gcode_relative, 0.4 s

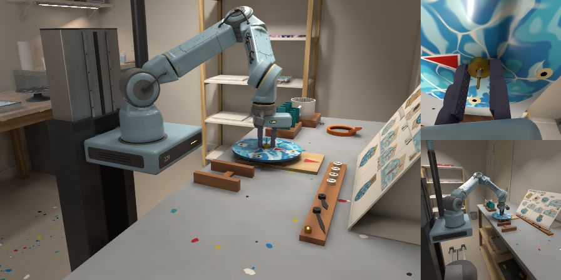R 483 3 46, 0 0 -100, -91 -41 0, 24. Base. Camera 766 -926 364, -42 86 -30, 90 43 -1

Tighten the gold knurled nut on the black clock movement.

G91 G1 X-0.7 Y0.5 Z-0.1 A0.0 B0.0 C-1.1 S0.1
